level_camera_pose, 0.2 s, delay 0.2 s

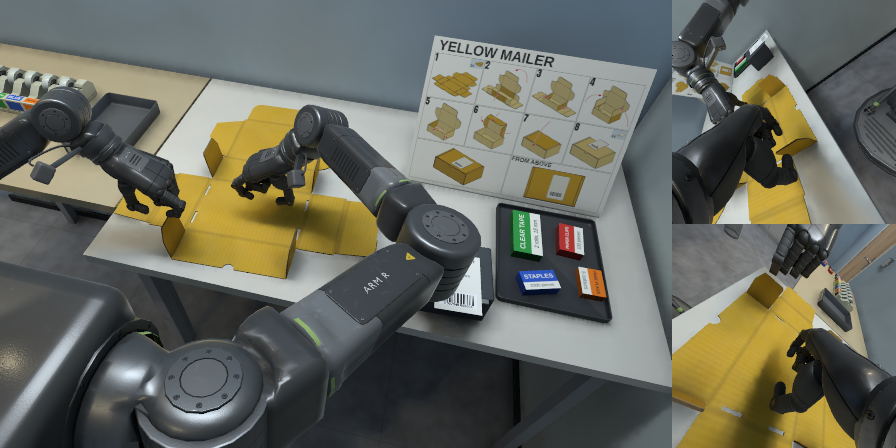R -120 667 604, -2 100 1, -98 -3 18, 27, tips 16 18 106, 16 76 107, 6 44 74, -10 40 66, -21 39 60. L -300 627 530, 2 100 -1, -98 2 19, 19, tips 17 -23 107, 17 -71 108, 6 -43 74, -10 -40 66, -21 -39 60. Base. Camera 712, 2 77 64, 100 -3 0
R470667401498600501402497518027t500500500i500500500m500500500r500500500l500500500 L425657382502600499402502519019t500500500i500500500m500500500r500500500l500500500 B500500500

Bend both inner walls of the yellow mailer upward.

R496666397493600501402493518027t500501499 L416658396507600499402507519027t500505500i500495500r499500500
